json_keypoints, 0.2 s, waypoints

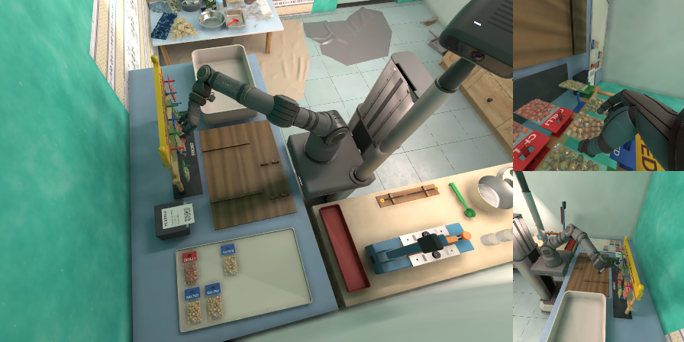R 613 -118 209, 77 1 -64, -2 100 0, 36, tips 12 6 104, 12 73 105, 5 37 62. Base. Camera 489 485 1001, -13 -42 -90, -97 23 3
{"arm": {"points": [520.2, -119.9, 285.4, 613.2, -146.5, 208.9, 612.2, -90.1, 209.0], "thumb": [12.4, 5.6, 104.4], "index": [12.4, 72.7, 105.1], "middle": [5.3, 36.5, 61.9]}, "base": [0.0, 0.0, 0.000]}

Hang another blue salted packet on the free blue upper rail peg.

{"arm": {"points": [517.7, -120.3, 287.3, 610.7, -147.2, 210.8, 609.7, -90.0, 210.8], "thumb": [12.4, 4.7, 104.4], "index": [12.4, 73.8, 105.1], "middle": [5.3, 36.6, 61.9]}}
